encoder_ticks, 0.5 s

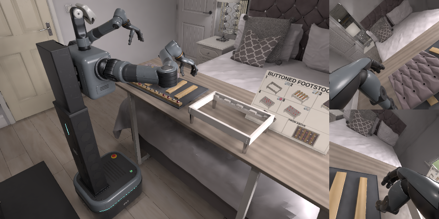R joints 47 88 -45 127 54 -81 86, 565 -314 168, 3 2 -100, 86 -52 1, 45, tips 17 18 123, 26 79 125, 6 81 124, -16 82 121. L joints 61 65 -30 129 67 -101 65, 529 156 297, 0 0 -100, -100 0 0, 96, tips 17 13 122, 29 -106 123, 6 -107 125, -18 -107 121. Torso joints 623. Base. Camera -467 -1115 767, 59 58 -56, 69 -72 -2
2577,3046,1537,3492,2668,1122,3031,45,17,18,123,26,79,125,6,81,124,-16,82,121,2738,2789,1708,3514,2806,895,2784,96,17,13,122,29,-106,123,6,-107,125,-18,-107,121,623,0,0,2048

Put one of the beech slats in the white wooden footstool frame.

2640,2912,1465,3423,2611,930,3255,52,17,12,123,26,81,124,6,81,124,-16,81,121,2741,2789,1710,3512,2809,892,2783,96,17,13,122,29,-106,123,6,-107,125,-18,-107,121,620,0,0,2048
